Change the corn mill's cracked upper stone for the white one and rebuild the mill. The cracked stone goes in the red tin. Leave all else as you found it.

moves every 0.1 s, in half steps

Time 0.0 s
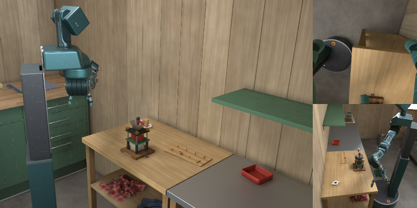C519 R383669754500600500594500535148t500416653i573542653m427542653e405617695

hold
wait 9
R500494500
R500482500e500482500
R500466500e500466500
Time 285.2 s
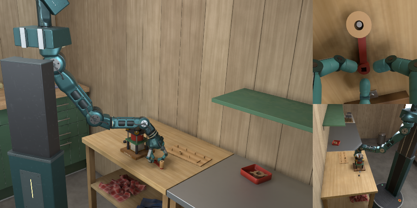C519 R504724659500600500400500506029t500478637i520511636m480511636e423652646

R500518500i496498500m504498500
R500508500t500503500i496498500m504498500
Rt500504500i496498500m504498500
Rt500504500i496498500m504498500
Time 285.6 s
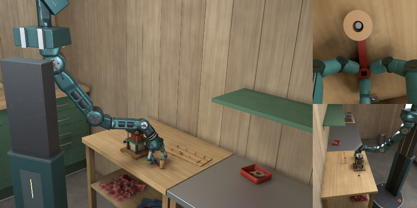C519 R504725659500600500400500506021t500481637i516509636m484509636e423652646

Rt500499500i496498500m500500499
Rt500500499i499500499m501499499
R500496500t500505496i494496495m507496495
R500482503t500511493i489493491m513492491
R502464504t500510494
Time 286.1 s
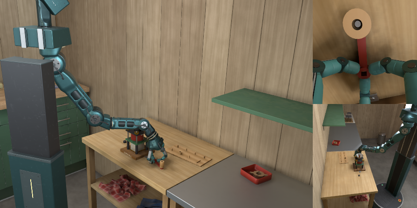C519 R504724659500600500400500506017t500482636i513508635m485508636e423652646

R506440512500498500500t500509495i490494493
R510422520498496499500
R509408530498494499500t500510494i488493491m513492491
R504404537500494500500t500511493i487492490m515491490
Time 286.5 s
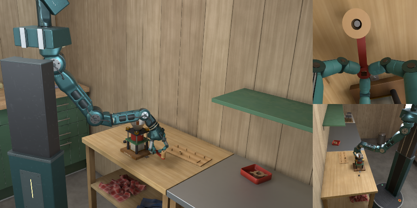C519 R505711662501600500400501504017t500482636i513508636m485508636e423652647

R499402540502494501500t500512492i485491488m516490488
R492404542499494502500
R483408545499494502500
R474410549500494500500
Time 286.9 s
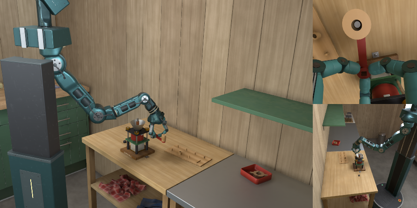C519 R504691670501600500400501500017t500482636i513508636m486508636e425649652

R462416552500492500500
R452422551499492502500
R442432551499494502500
R435440550500496500500
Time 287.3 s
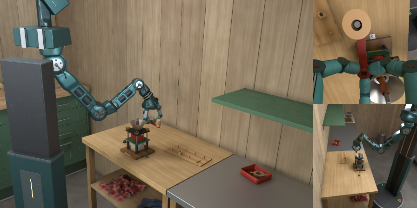C519 R494672682501600500400501494017t500482636i513508636m486508636e425648658

R433454544502496501500
R439468536500496503500
R451480527
R465488518
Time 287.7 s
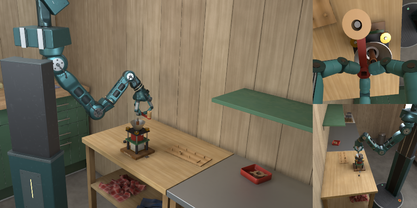C519 R482665690501600500400501492017t500482636i513508636m486508636e420649662

R483494509
R495498503
hold
hold
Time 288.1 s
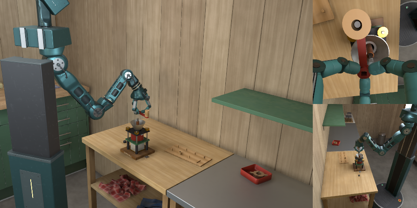C519 R479664692500600500400500492017t500482636i513508636m486508636e420650663

R495510493500494500500
R490520487500490500500
R490522484500490500500
R493518487498492499500m516490487
